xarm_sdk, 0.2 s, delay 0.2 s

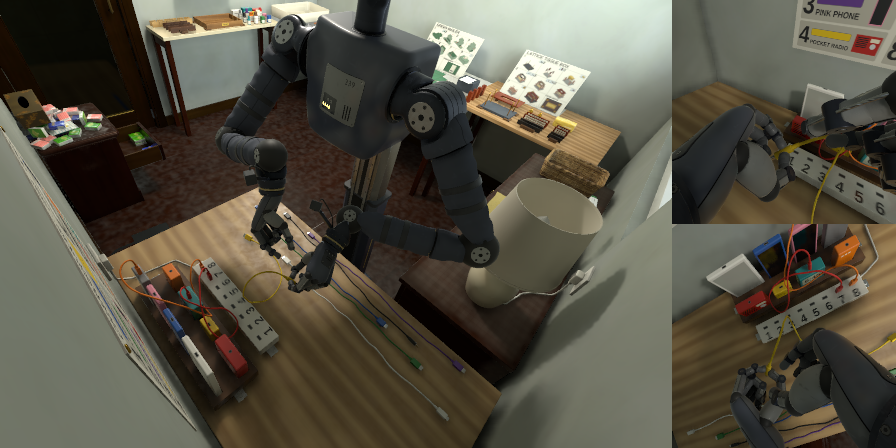R 399 122 249, -7 80 -60, 57 -46 -68, 15, tips 15 26 124, 15 68 125, 6 43 74, -10 40 66, -22 39 60. L 415 164 169, 55 -41 -72, -69 -71 -12, 0, tips 18 -37 106, 19 -55 108, 7 -45 63, -10 -43 56, -22 -42 51. Base. Camera 708 497 856, -56 -42 -72, -69 71 12
right.set_servo_cartesian([399.3, 121.5, 248.6, -131.2, -25.1, 25.0])
right.set_gripper_position(134)
right.move_thumb(15.1, 25.6, 124.2)
right.move_index(15.2, 68.1, 125.5)
right.move_middle(6.1, 43.4, 74.2)
right.move_ring(-10.0, 40.5, 65.9)
right.move_little(-21.6, 38.9, 59.6)
left.set_servo_cartesian([415.2, 164.2, 168.9, -170.4, -42.8, -50.7])
left.set_gripper_position(0)
left.move_thumb(17.5, -36.5, 105.9)
left.move_index(18.6, -55.4, 107.9)
left.move_middle(6.6, -44.8, 62.8)
left.move_ring(-10.1, -43.3, 55.9)
left.move_little(-22.0, -41.9, 51.0)
base.move(0.0, 0.0, 0.0)

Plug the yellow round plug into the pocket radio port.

right.set_servo_cartesian([399.5, 124.4, 241.7, -130.1, -24.8, 24.1])
right.set_gripper_position(135)
right.move_thumb(15.7, 25.3, 124.1)
right.move_index(15.6, 67.7, 125.5)
right.move_middle(6.1, 43.5, 74.5)
right.move_ring(-10.0, 40.8, 65.6)
right.move_little(-20.6, 38.9, 59.1)
left.set_servo_cartesian([415.6, 164.2, 168.6, -170.5, -42.8, -50.8])
left.set_gripper_position(2)
left.move_thumb(18.4, -42.6, 103.6)
left.move_index(19.8, -49.4, 104.1)
left.move_middle(6.5, -44.8, 62.7)
left.move_ring(-10.2, -43.5, 55.7)
left.move_little(-21.6, -42.0, 51.1)
